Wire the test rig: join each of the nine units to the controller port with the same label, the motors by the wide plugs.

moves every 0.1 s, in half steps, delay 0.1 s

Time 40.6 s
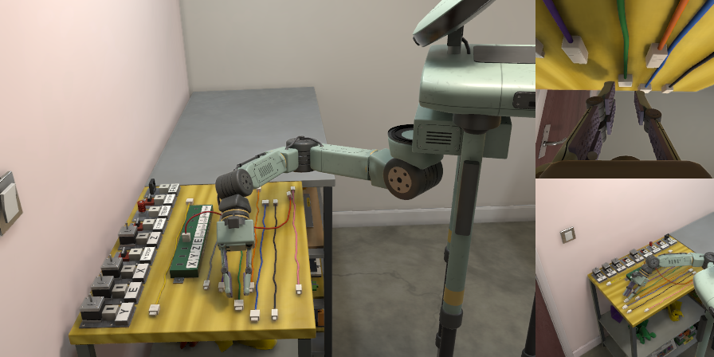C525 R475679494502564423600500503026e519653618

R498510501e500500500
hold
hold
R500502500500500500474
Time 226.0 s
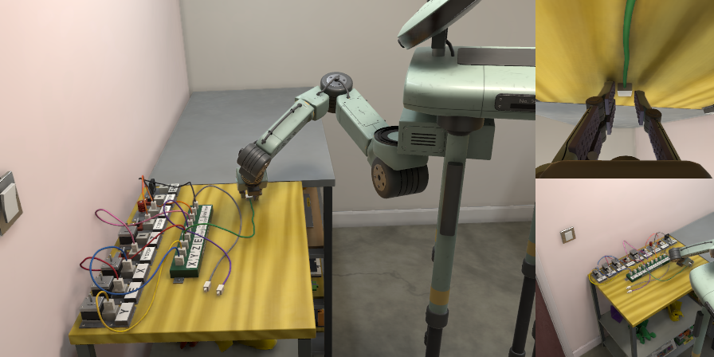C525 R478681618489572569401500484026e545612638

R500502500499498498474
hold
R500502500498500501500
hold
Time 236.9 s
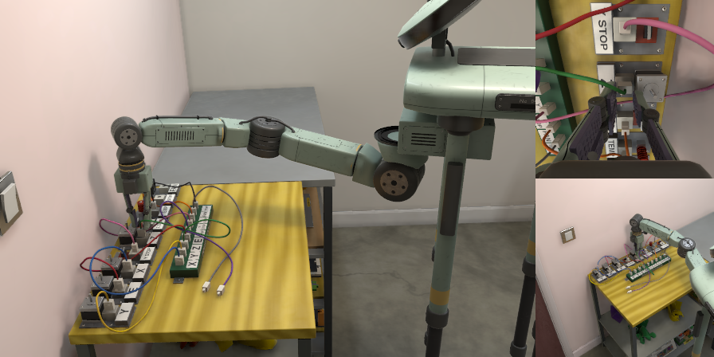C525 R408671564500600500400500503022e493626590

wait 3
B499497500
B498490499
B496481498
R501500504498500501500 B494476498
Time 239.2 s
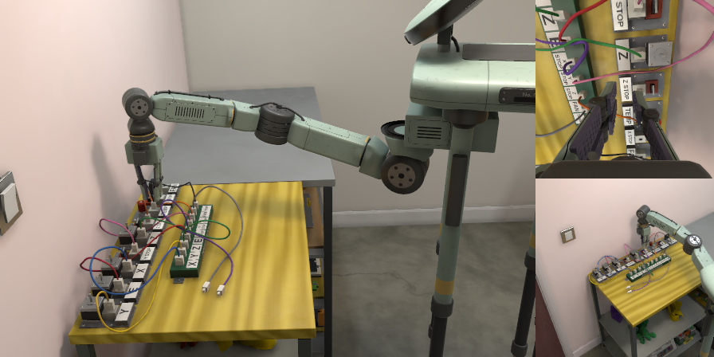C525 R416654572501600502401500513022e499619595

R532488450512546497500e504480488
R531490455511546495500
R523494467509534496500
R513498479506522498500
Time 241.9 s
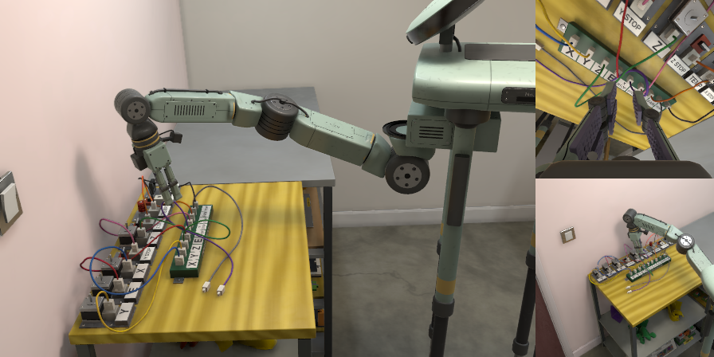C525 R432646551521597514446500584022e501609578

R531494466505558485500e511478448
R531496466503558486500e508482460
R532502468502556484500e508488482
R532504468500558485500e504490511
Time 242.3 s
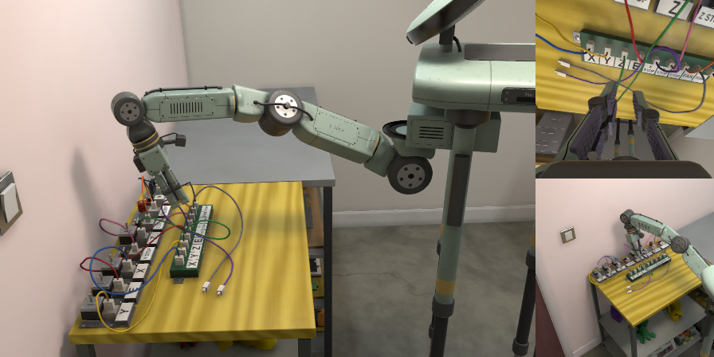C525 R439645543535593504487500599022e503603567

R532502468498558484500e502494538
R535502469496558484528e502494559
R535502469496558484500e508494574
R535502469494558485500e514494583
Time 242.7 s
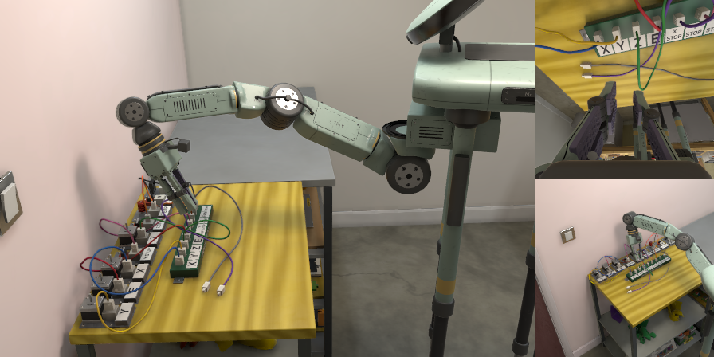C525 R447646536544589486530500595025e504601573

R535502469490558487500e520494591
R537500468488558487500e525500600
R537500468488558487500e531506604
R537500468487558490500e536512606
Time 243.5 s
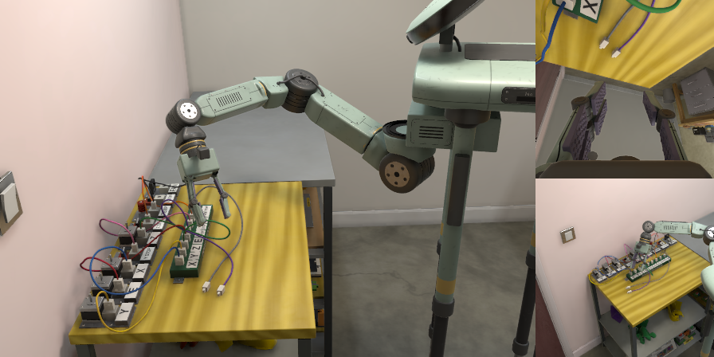C525 R463647522524576439593500537050e516603614

R534540471484550498500e540546577
R532558472486546502500e535544561
R530574473487546501500e529546551
R524576475487542501500e524524533
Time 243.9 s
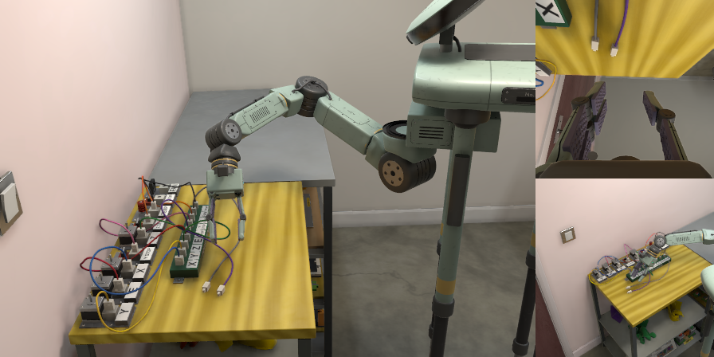C525 R470658515499569427600500499050e525612630

R511566478488532503500e515494511
R496548484493524503500e506474493
R479528491496516501500e495482487
R470510495498508501500e489498489
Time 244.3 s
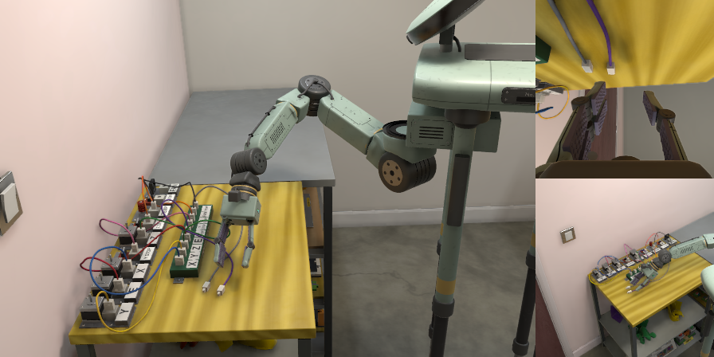C525 R472671511482564425597500476050e528612633

R471500499e489506494
R479498502501502502500e492508497
R489498500e496506500
hold
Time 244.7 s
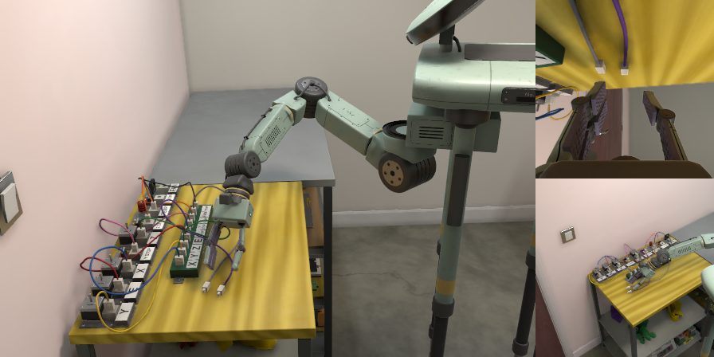C525 R466672511480563425596500474050e526613631

hold
hold
R499508498500500500468
R500516494e493502494
R497528488498498501500e487506490
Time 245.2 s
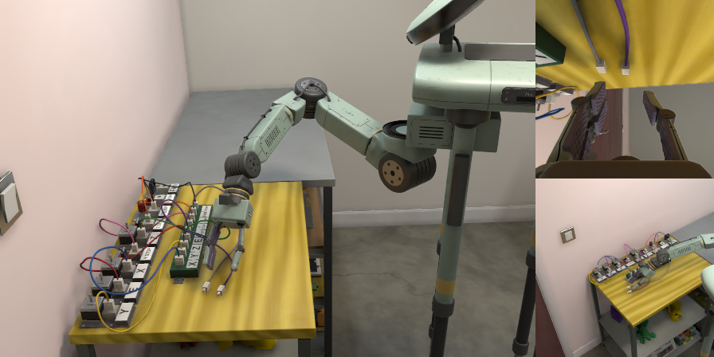C525 R466672510480563425596500474050e525613631

R498536486e482510488
R498532490e485510491
R500526496
R499518498
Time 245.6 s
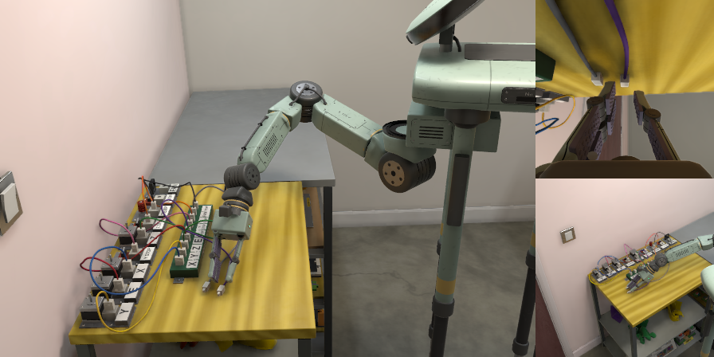C525 R465679508480562424597500475020e522615629

R499510498
hold
hold
R501502502500500500482
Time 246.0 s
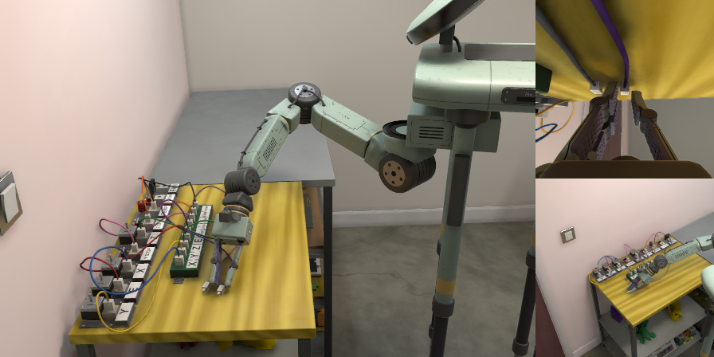C525 R465681507480562424597500475018e521616628

hold
hold
hold
hold
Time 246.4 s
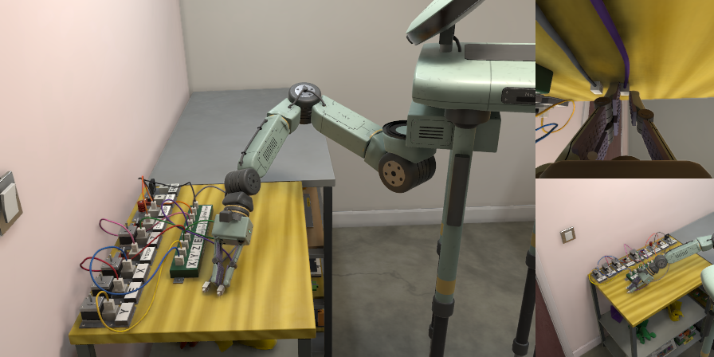C525 R465681508480562424597501475012e521616629

hold
hold
hold
R499494498504496499500
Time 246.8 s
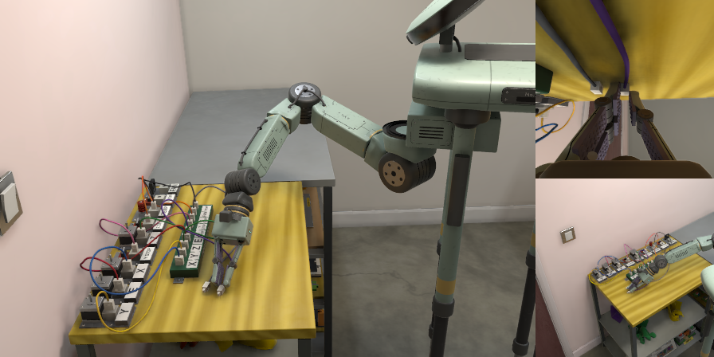C525 R465681508480562424597500475011e521616629

R497488499506494498500
R496476501508490499500
R498464505513486499500
R504448516514482498500
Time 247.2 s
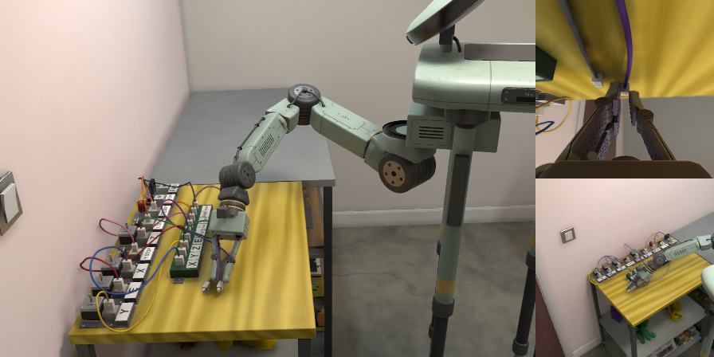C525 R465678508485566427598500480011e521617628

R515432531519480499500
R525422550519478499500
R530416563519476499500e523492519
R533420575521474498500e519504520
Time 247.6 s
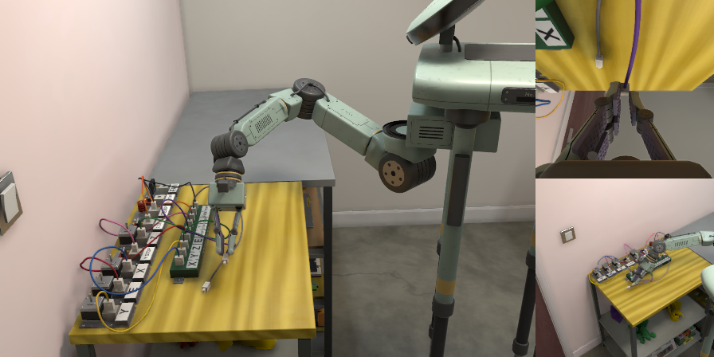C525 R469662516496576435600502496011e523613629

R530432580525472498500e510508513
R528444586531466502500e497512503
R523460588535460505500
R511474586535458507500
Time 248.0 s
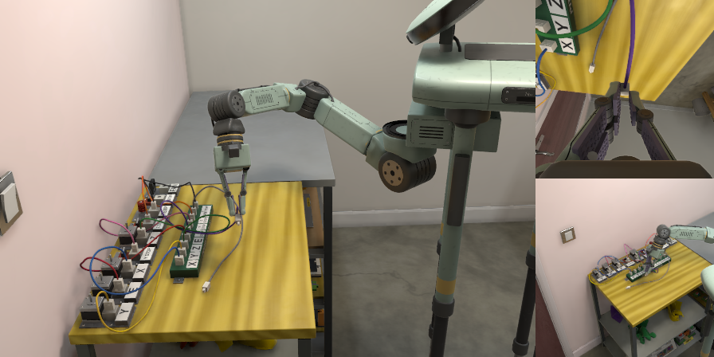C525 R476648534508587452598502519011e526615632

R501480588537456511500
R490484588536456515500
R481486587535458518500e511468491
R468486591534456521500e513472495
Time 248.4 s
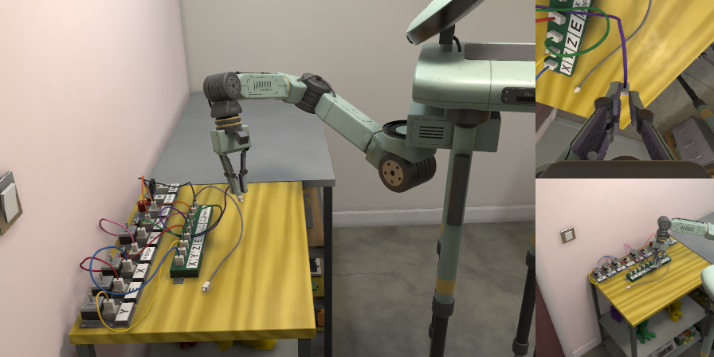C525 R475644553510597480586502551011e527610631

R456488589531458524500e513482501
R443490590528458527500e516490508
R433490590526458528500e515496511
R426494588525460529500e518504517
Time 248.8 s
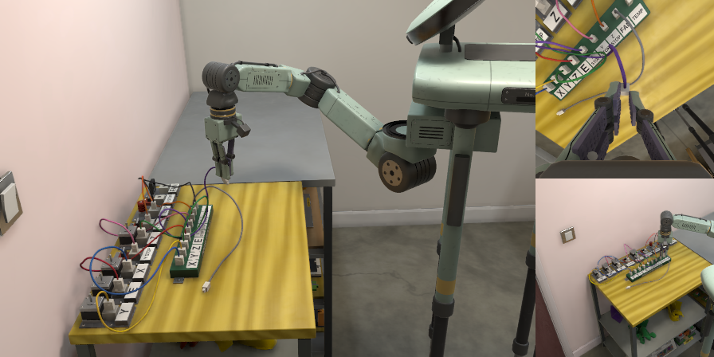C525 R465641573495600502565502576011e530606631

R417498589521460530500e517512521
R410502588517462532500e517522526
R409506584515464531500e515528526
R404512584513464532500e514538529
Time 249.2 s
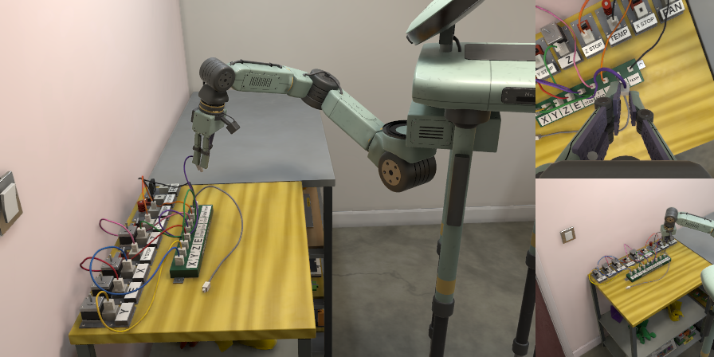C525 R447640592472595511540501592011e533608635

R406516581510468530500e511544528
R408526576508470529500e508550525
R416536570507472527500e505556524
R429548559505476524500e505558522
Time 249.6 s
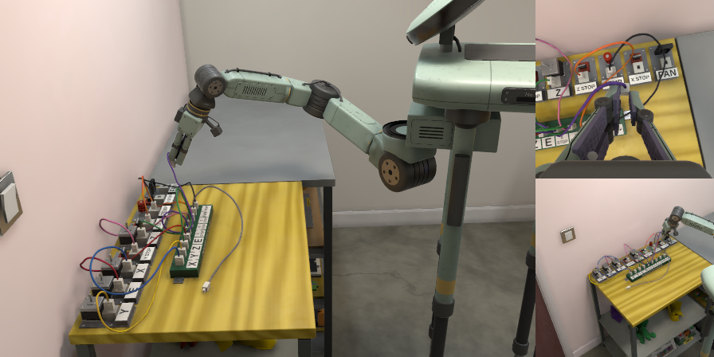C525 R427645608451587508517501599011e535617641

R441560547504482520500
R456566535503486514500
R467568526502490510500
R481562516501494508500e506540510
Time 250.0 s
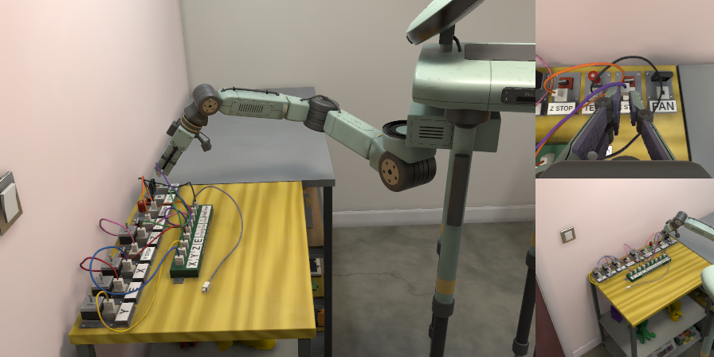C525 R416658618441580502504500600011e535630644

R491556510e510528509
R497542503
R498532501
R500522500
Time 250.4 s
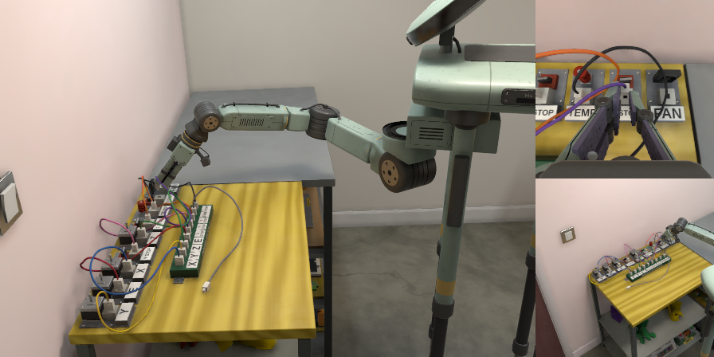C525 R414669620438579502502499600011e536637646

R500516500
hold
hold
hold
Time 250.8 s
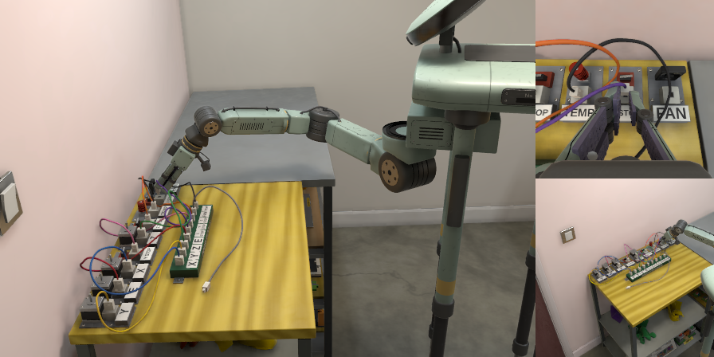C525 R414671620438579502502499600011e536639646

R501502502
R501506502
R503510501501498502500
R503510501
R501510502
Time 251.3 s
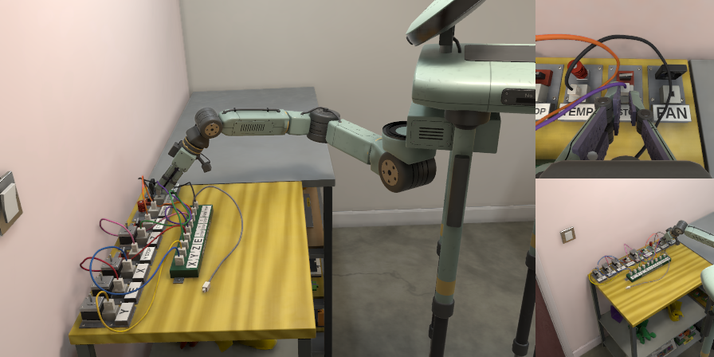C525 R414673620438578501501499600011e537640646

R498510501
R498510501
R500508500
R500508500
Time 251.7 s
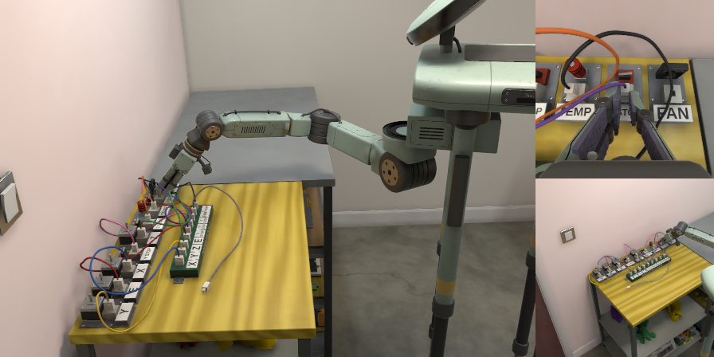C525 R414674620437578501501499600011e537642647

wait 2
R498510501
R498514501
R496518500
R496522500
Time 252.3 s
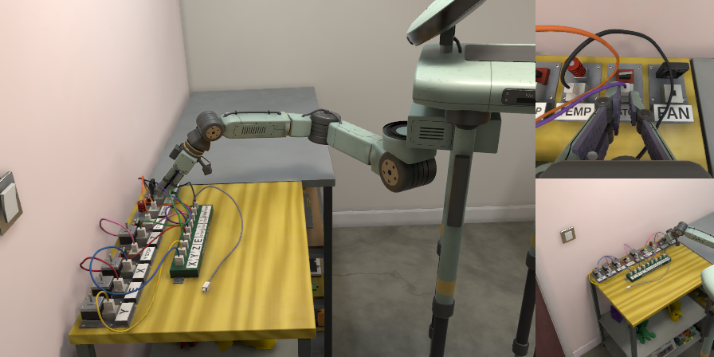C525 R414675620437578501501499600011e538642647

R496524500
R496522501
hold
hold
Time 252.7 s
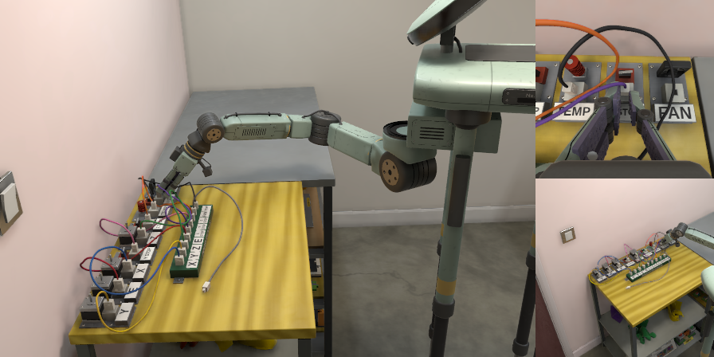C525 R414676620436577501501499600011e538643647

R496514500
R498508501
R498502501
R500496500
hold
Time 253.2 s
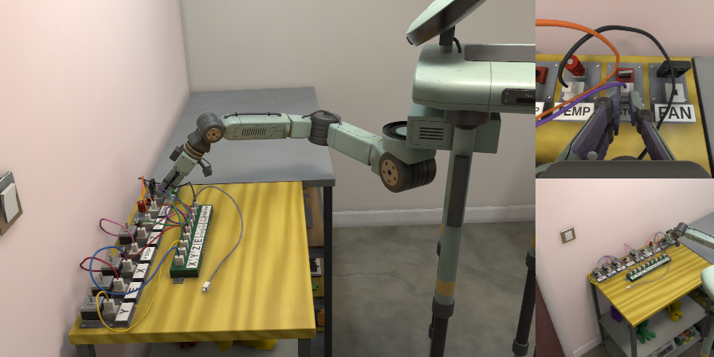C525 R414676620437578501501499600011e538643647

R500496500
hold
hold
R500496500500500500510
R500496500500500500506e500492500
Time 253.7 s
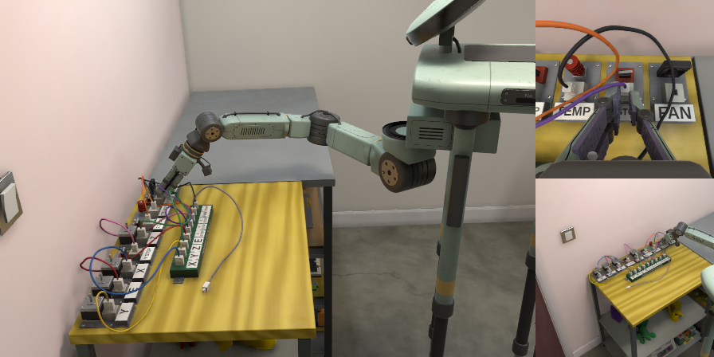C525 R414676620438578501501499600011e537642647

Re503492501
hold
hold
hold
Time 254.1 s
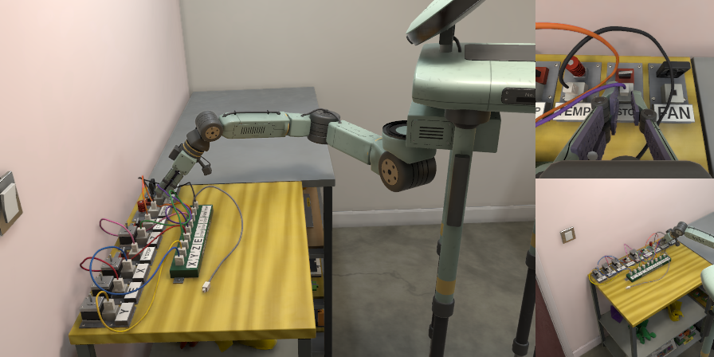C525 R414675620438578501501499600017e537641647

R508492499
R515482500
R526468500
R537454496500502500500
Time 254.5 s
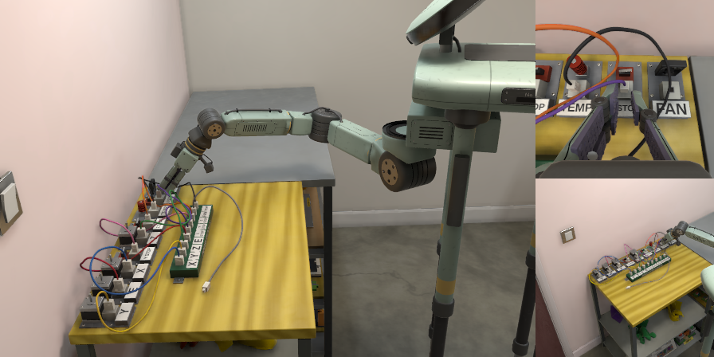C525 R417672620438578501501499600017e538641647

R547440483500508494500e520458507
R552428468497514488500e505438496
R554424448496524480500e485420478
R554428431493532473500e465418462
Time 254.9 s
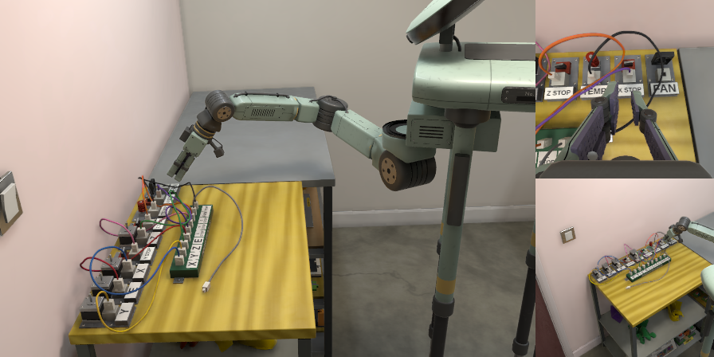C525 R427658615443582505509500600017e542632649

R555440417491536467500e451422449
R556452408489542463500e443432439
R554472405487544462500e442448437
R551488408483544464500e449466443
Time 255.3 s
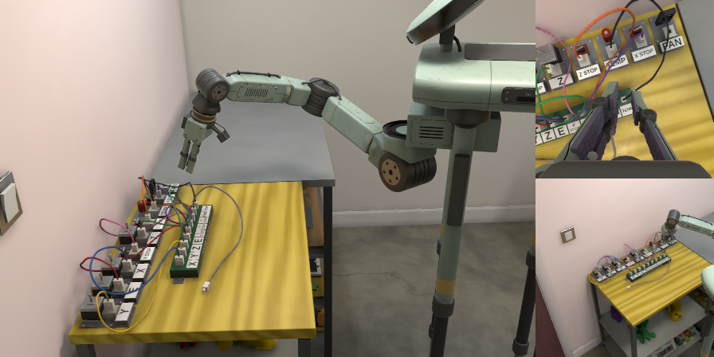C525 R439646597467594512538501593017e533615639

R551494408479546465500e454482450
R551498406476546467533e459494456
R547500408475546469500e465504467
R545500408471546471500e471510477
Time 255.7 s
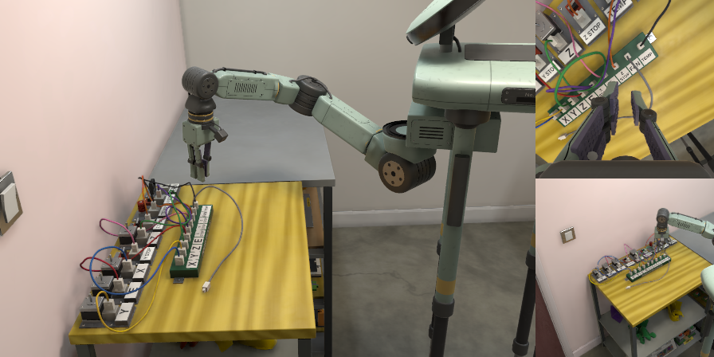C525 R451645577494600503567502574018e524610628

R542502412468544474500e480516489
R541502410467544477500e488522498
R539504409464544480500e495528509
R535504410463546483500e504532520
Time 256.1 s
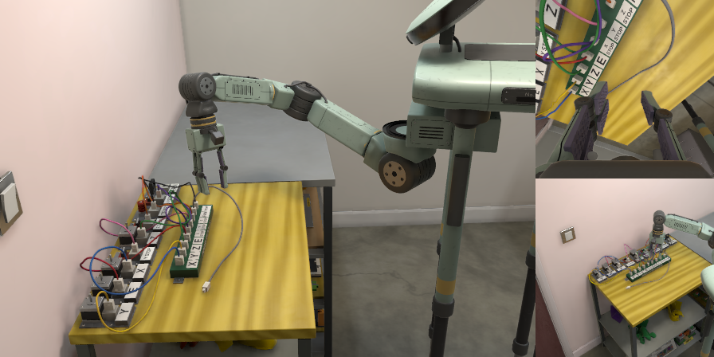C525 R460645557509597479588502547049e520613625

R532506414462544485500e511534528
R532510414461544488500
R529520417462542492500
R527534422464540495500
